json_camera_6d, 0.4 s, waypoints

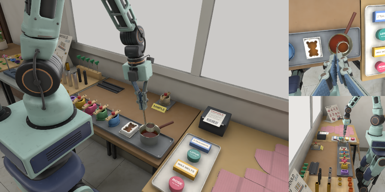R -6 37 808, 13 88 46, 91 8 -42, 2. Base. Camera 634, 3 -86 -52
{"arm": {"position": [-0.006, 0.037, 0.808], "rotation": [0.404, -0.466, 0.787, 0.906, 0.085, -0.415], "gripper": 0.002}, "base": [0.000, 0.000, 0.000]}

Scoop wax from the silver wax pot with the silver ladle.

{"arm": {"position": [-0.013, 0.034, 0.813], "rotation": [0.404, -0.466, 0.787, 0.906, 0.084, -0.415], "gripper": 0.000}, "base": [0.000, 0.000, 0.000]}
